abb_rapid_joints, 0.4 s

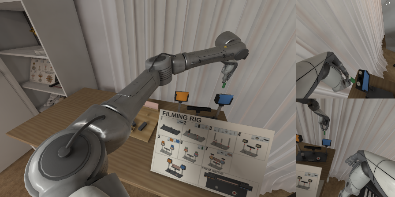R joints 69 57 -33 93 -101 83 -140, 649 -147 320, -10 28 -96, 98 21 -4, 104, tips 9 -10 133, 25 112 135, 7 113 135, -11 113 131. L joints 91 42 -66 62 74 -69 33, 873 198 313, 0 -1 -100, -99 14 0, 2, tips 16 -36 134, 18 -61 135, 7 -49 68, -11 -47 60. Torso joints 667. Base. Head 46 33. Camera 124 68 586, 58 61 -55, 72 -69 0
T_ROB_R: MoveAbsJ [69.5,57.3,-33.3,93.5,-100.6,82.7,-140.4], vmax, fine, tool0;
T_ROB_R: g_MoveTo 103.7;
T_ROB_R: Set_thumb [8.8,-10.0,133.1];
T_ROB_R: Set_index [24.9,112.3,134.9];
T_ROB_R: Set_middle [6.5,112.7,135.3];
T_ROB_R: Set_ring [-11.4,113.1,131.3];
T_ROB_L: MoveAbsJ [91.1,42.1,-66.0,61.7,73.9,-69.3,32.7], vmax, fine, tool0;
T_ROB_L: g_MoveTo 2.0;
T_ROB_L: Set_thumb [16.2,-36.4,133.8];
T_ROB_L: Set_index [17.5,-60.6,135.2];
T_ROB_L: Set_middle [7.1,-48.6,67.9];
T_ROB_L: Set_ring [-10.7,-46.5,59.8];
Set_torso [667.0];
Set_base [0.0,0.0,0.0];
Set_head [46.4,32.8];

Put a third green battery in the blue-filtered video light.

T_ROB_R: MoveAbsJ [69.6,57.3,-33.2,93.5,-100.5,82.8,-140.3], vmax, fine, tool0;
T_ROB_L: MoveAbsJ [90.1,38.4,-69.4,58.6,72.5,-65.1,34.6], vmax, fine, tool0;
T_ROB_L: g_MoveTo 0.0;
T_ROB_L: Set_thumb [17.3,-48.9,129.7];
T_ROB_L: Set_index [19.6,-48.4,130.7];
T_ROB_L: Set_middle [7.1,-48.0,68.1];
T_ROB_L: Set_ring [-10.7,-46.3,60.1];
Set_torso [666.0];
